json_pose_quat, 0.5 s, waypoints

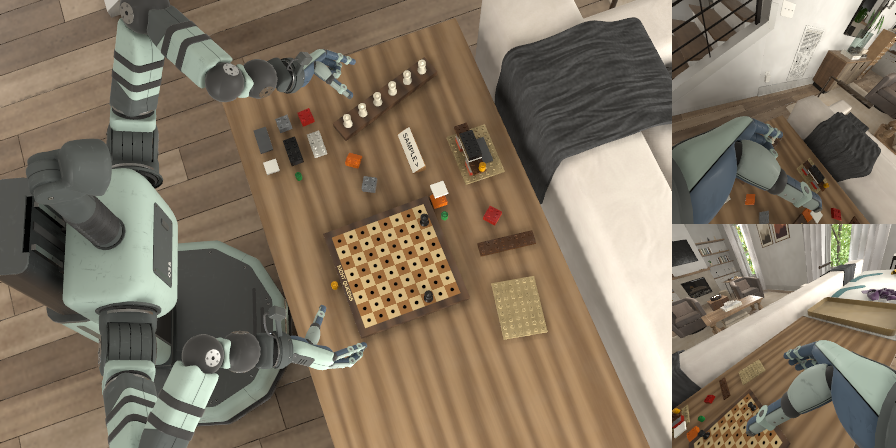R 479 -205 343, 55 65 -52, 67 -72 -19, 81, tips 13 -10 103, 18 89 104, 3 90 105, -11 90 102. L 527 275 400, 83 -26 -49, -8 -93 37, 60, tips 13 10 103, 13 -88 104, 5 -37 63, -9 -34 57. Base. Camera 595 -526 1868, -7 32 -94, 99 -5 -9
{"right": {"position": [0.479, -0.205, 0.343], "rotation": [0.253, -0.828, -0.277, -0.418], "gripper": 0.081, "thumb": [0.013, -0.010, 0.103], "index": [0.018, 0.089, 0.104], "middle": [0.003, 0.090, 0.105], "ring": [-0.011, 0.090, 0.102]}, "left": {"position": [0.527, 0.275, 0.400], "rotation": [0.182, 0.860, 0.055, 0.473], "gripper": 0.060, "thumb": [0.013, 0.010, 0.103], "index": [0.013, -0.088, 0.104], "middle": [0.005, -0.037, 0.063], "ring": [-0.009, -0.034, 0.057]}, "base": [0.000, 0.000, 0.000]}

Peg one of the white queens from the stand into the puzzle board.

{"right": {"position": [0.479, -0.205, 0.344], "rotation": [0.252, -0.827, -0.277, -0.419]}, "left": {"position": [0.519, 0.288, 0.372], "rotation": [0.180, 0.866, 0.027, 0.465], "gripper": 0.056, "thumb": [0.013, 0.007, 0.104], "index": [0.013, -0.084, 0.105], "middle": [0.006, -0.036, 0.063], "ring": [-0.009, -0.034, 0.055]}}
